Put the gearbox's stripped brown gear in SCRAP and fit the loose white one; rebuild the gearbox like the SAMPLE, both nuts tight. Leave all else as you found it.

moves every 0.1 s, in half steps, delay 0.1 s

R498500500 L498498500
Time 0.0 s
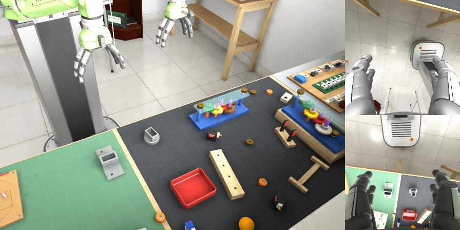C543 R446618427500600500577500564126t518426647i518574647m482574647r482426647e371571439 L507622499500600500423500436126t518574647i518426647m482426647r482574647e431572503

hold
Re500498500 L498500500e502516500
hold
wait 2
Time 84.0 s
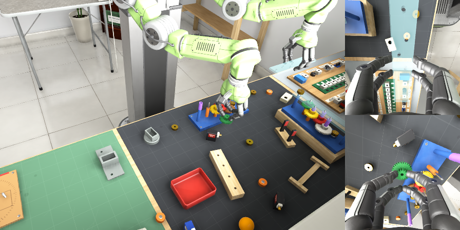C543 R560653416506599509424498565013t519485646i518514646m482506643r482494643e493597457 L633634481500600500450500587038t519526646i518473646m482473646r482526645e568592518

R526554473497510496500
R507548491t500509497i500487495m500495498r500505498
R498532498t500503499i500496499m500498499r500502499
R498514500t500499500i500501500m500501500r500499500
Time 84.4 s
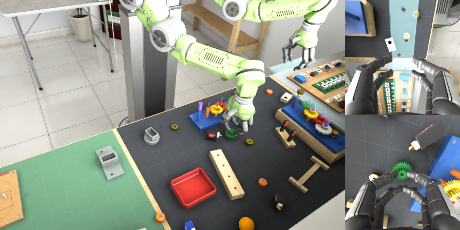C543 R565664411507599509428499569014t519485646i518514646m482506643r482494643e499595452 L633634481500600500450500587038t519526646i518473646m482473646r482526645e568592518

R498504502498500498500t500499500i500501500m500501500r500499500
Rt500498500i500501500m500502500r500498500
Rt500498500i500502500m500502500r500498500
Rt500494500i500506500m500508501r500492501
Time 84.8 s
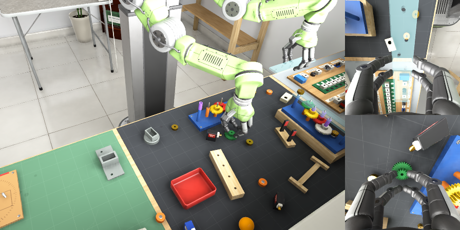C543 R565665411507599508428500569018t519482646i518516646m482508643r482492643e499596452 L633634481499600500450500587038t519526646i518473646m482473646r482526645e568592518

Ri500508500m500512502r500488502
Ri500509500m500512502r500488502
Ri500507500m500508502r500492502
R498494500i500503500m500505501r500495501
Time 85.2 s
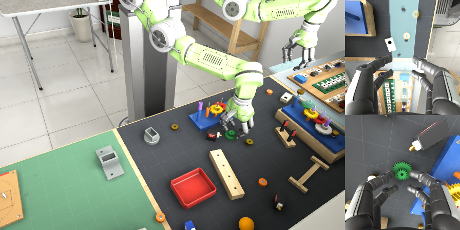C543 R565665411507599508428500569032t519477646i518525646m482520646r482479645e499596452 L633634481499600500450500587038t519526646i518473646m482473646r482526645e568592518

R496472501500502500500i500499500m500503501r500497501
R495448505500508500500i500497500
R487434520498526500500
R479430540498548502500
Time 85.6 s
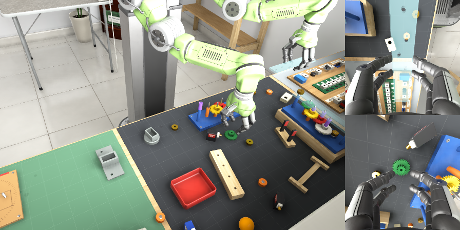C543 R565658412508599507431500573032t519477646i518524646m482523646r482477646e498596453 L633634481499600500450500587038t519526646i518473646m482473646r482526645e568592518

R468438558499574504500
R461450566501588506500
R460464562501582506500
R468474548501568506500
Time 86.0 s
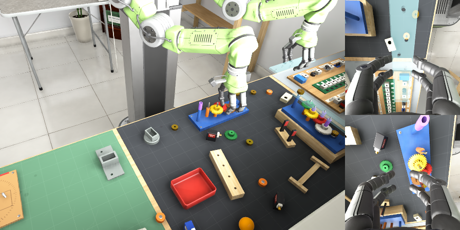C543 R557645426507600500485501599031t519477646i518523646m482523646r482477646e487597464 L632634481499600500450500587038t519526646i518473646m482473646r482526645e568592518

R479492532503546504500
R487506517502524502500
R493508507502510502500
hold
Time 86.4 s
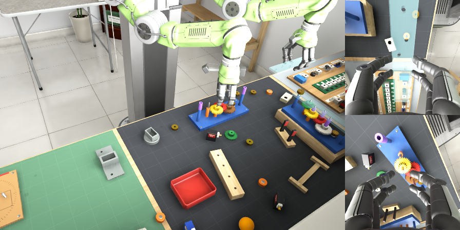C543 R554645430506600499508500600031t519477646i518523646m482523646r482477646e484597467 L633634481499600500450500587038t519526646i518473646m482473646r482526645e568592518

hold
hold
Lt500479493m500535484
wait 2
R498516500
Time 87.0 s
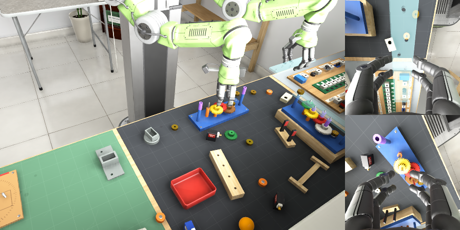C543 R554645430505600500508500600031t519477646i518523646m482523646r482477646e484597467 L633634481500600500450500587038t519527646i518473646m482473645r482527645e568592518

R498532500
R498538500
R498534500t500502500i500498500m500498500r500502500
R496522501t500508500i500496500m500495500r500504500
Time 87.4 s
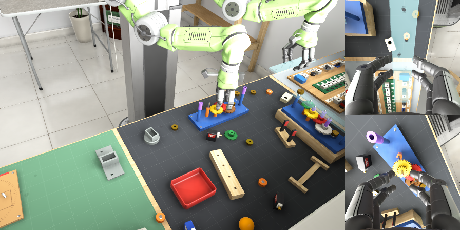C543 R554651430505600500508499600031t519477646i518523646m482523646r482477646e484599467 L633634481500600500450500587038t519527646i518473646m482473645r482527645e568592518

R496510501t500504500i500496500r500504500
Rt500504500i500496500m500495500r500505500
R498500500t500504500i500496500m500495500r500504500
Ri500496500r500504500
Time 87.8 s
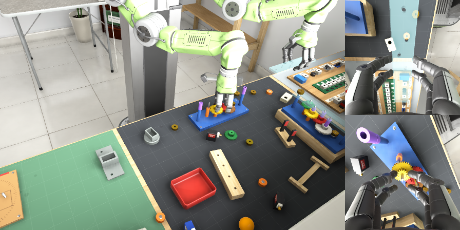C543 R554654430505600500508500600021t519482646i518519646m482518646r482481646e484600468 L633634481500600500450500587038t519527646i518473646m482473645r482527645e568592518

Rt499500500i500498500m500499500r500501500
Rt500503498i500494498m500495498r500505498
R498494502t500508496i500488495m500489495r500511495
R498474502t500511496i500485494m500485494r500515494
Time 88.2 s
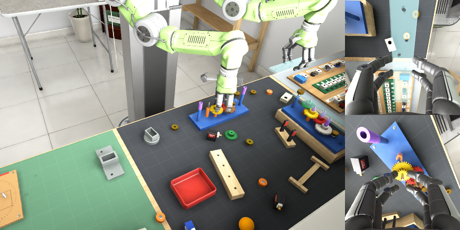C543 R554654430505600500508500600017t518484646i518517646m482515646r482484646e484600468 L633634481499600500450500587038t519527646i518473646m482473645r482527645e568592518

R498452500e506494497 Le502498500
R498438500t500511496i500486495
R500438498
R511460494i500485495
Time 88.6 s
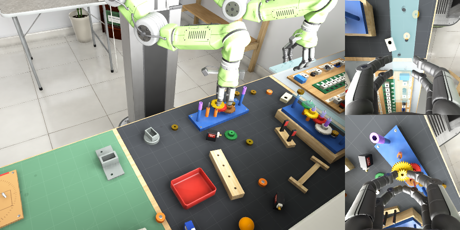C543 R554643430506600500508500600014t518486646i518516646m482506643r482493643e485597467 L633634481499600500450500587038t519527646i518473646m482473645r482527645e568592518

R524492488i500485494
R543520478
R556542470
R567554464
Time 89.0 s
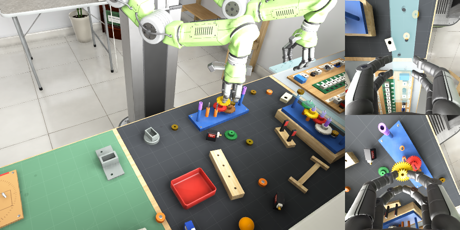C543 R560643427505600500508499600014t519486646i518516646m482506643r482493643e490595464 L632634481500600500450500587038t519527646i518473646m482473645r482527645e568592518

R569558464
R561558467
R548556473
R528552485
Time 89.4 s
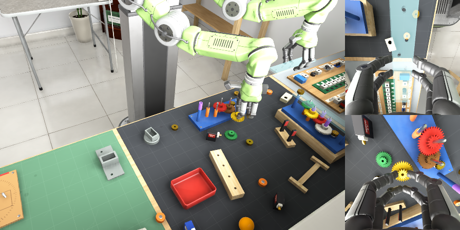C543 R574655420504600501508499600014t519486646i518516646m482506643r482493643e504592457 L633634481500600500450500587038t519527646i518473646m482473645r482527645e568592518

R509544494t500508497i500488496m500495498r500505498
R498530500t500503499i500496499m500498499r500502499
R496514501t500499500i500501500m500501500r500499500
R498504500498500498500t500499500i500501500
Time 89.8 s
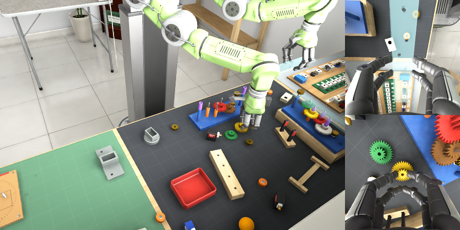C543 R578665418505600500508499600015t519485646i518516646m482506643r482493643e508591454 L633634481500600500450500587038t519527646i518473646m482473645r482527645e568592518

R498500500t500498500i500502500m500502500r500498500
Rt500498500i500502500m500502500r500498500
Rt500494500i500506500m500508501r500492501
Ri500508500m500512502r500489502
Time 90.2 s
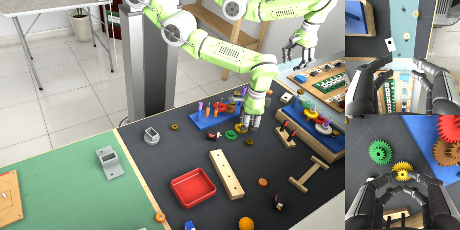C543 R578666417505600499508500600020t519483646i518518646m482508643r482491643e508591455 L633634481499600500450500587038t519527646i518473646m482473645r482527645e568592518

Rt500495500i500508500m500512503r500489503
Ri500507500m500509502r500492502
R496494501i500504500
R496476503i500498500m500503501r500497501
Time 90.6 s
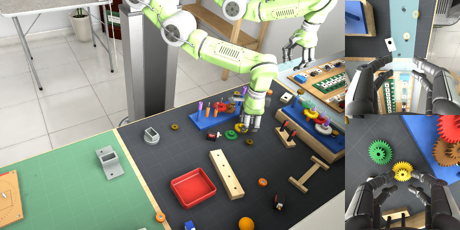C543 R578666417505600499508500600033t519477646i518526646m482520646r482480646e508591455 L633634481499600500450500587038t519527646i518473646m482473645r482527645e568592518

R495452505500494500500i500496500
R487432517500478500500
R473426531500456502500
R460440550501432504500
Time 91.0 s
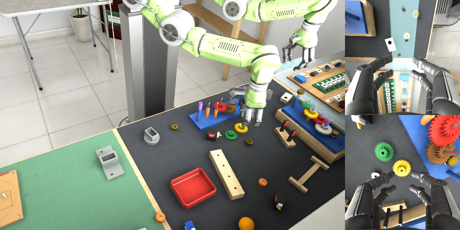C543 R577657419506600499501500600032t519477646i518524646m482523647r482477646e505591456 L633634481499600500450500587038t519527646i518473646m482473645r482527645e568592518

R448458562499414506500
R441470567499406506500
R438476566499406504500
R443482559499416504500
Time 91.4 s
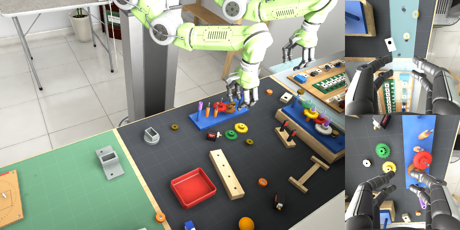C543 R566646433503600500439501579031t519477646i518524646m482523647r482477646e493597466 L633634481499600500450500587038t519527646i518473646m482473645r482527645e568592518

R451486547499428504500
R467498530501450504500
R481510518501472504500
R491512508
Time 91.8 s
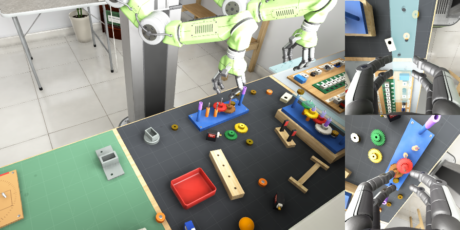C543 R557643441501600500411501546031t519477646i518524646m482523647r482477646e487599470 L632634481499600500450500587038t519527646i518473646m482473645r482527645e568592518

hold
hold
hold
hold
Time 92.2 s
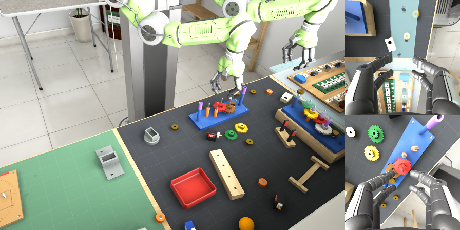C543 R556645442500600500409500542031t519477646i518524646m482523647r482477646e487599470 L633634481499600500450500587038t519527646i518473646m482473645r482527645e568592518

R496520501
R498542500
R498550500
R498544500t500502500i500498500m500497500r500502500
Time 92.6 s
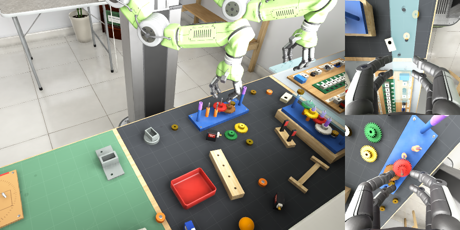C543 R557651442500600500409500542031t519477646i518524646m482523647r482477646e486601470 L633634481500600500450500587038t519527646i518473646m482473645r482527645e568592518

R498528500t500507500i500492500m500495500r500505500
R496512503t500509500i500491500m500495500
R496504503t500504500i500496500m500495500r500505500
Rt500503500i500496500m500495500r500505500
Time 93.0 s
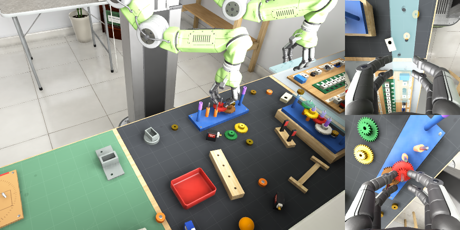C543 R556657442500600500409500542017t519484646i518517646m482519647r482481646e485603470 L633634481500600500450500587038t519527646i518473646m482473645r482527645e568592518

Ri500498499m500498499r500502499
Rt500506498i500491497m500493497r500507497
R498494500t500510496i500486494m500488495r500512495
R498472500t500511496i500484494m500487495r500513495
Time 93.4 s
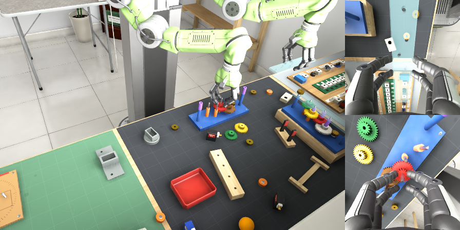C543 R557656442500600500409500542014t519485646i518515646m482511644r482489644e485603471 L633634481499600500450500587038t519527646i518473646m482473645r482527645e568592518

R496448501t500512496i500484494m500490496r500510496
R496424501i500484494r500506498e507484495
R494412499e511478494
R477428494t500512495e497476496 Le500498500
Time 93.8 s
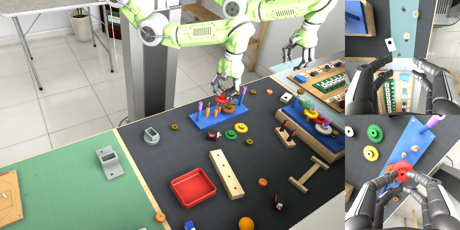C543 R556644442501600500409501542013t519485647i518515646m482506642r482494642e486600470 L633634481499600500450500587038t519527646i518473646m482473645r482527645e568592518

R456456489
R428484484t500510496i500486495m500496499r500504499
R407500480m500497499r500503499
R394506476i500487495
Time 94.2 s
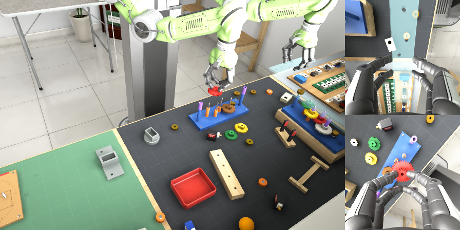C543 R545636439501600500409501542014t519485647i518515646m482506643r482494643e481598471 L633634481499600500450500587038t519527646i518473646m482473645r482527645e568592518

R392510474t500509496m500497499r500502499
R394514474i500488495m500498499r500501499
R396524475t500508497i500489496
R413546481i500488496
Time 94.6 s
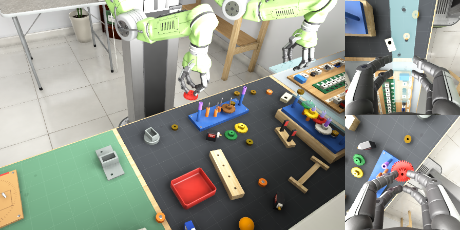C543 R520639433501600500409501542014t519486646i518515646m482507643r482493643e463601479 L632634481499600500450500587038t519527646i518473646m482473645r482527645e568592518

R432570485t500509496i500486495m500497499r500503499
R458590491t500510496m500496499r500504499
R481594495
R494580499
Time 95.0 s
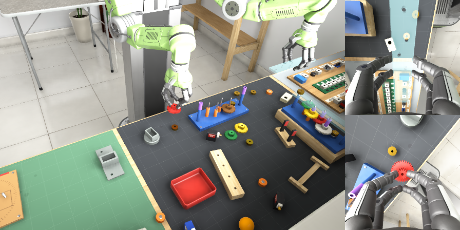C543 R510657430500600501409500542014t519486646i518515646m482506643r482493643e457608484 L632634481500600500450500587038t519527646i518473646m482473645r482527645e568592518

R498558500t500507498i500490497m500498499r500502499
R500534502t500502499i500496499m500499499r500501499
R500514502t500499500i500501500m500501500r500499500
Rt500499500m500501500r500499500
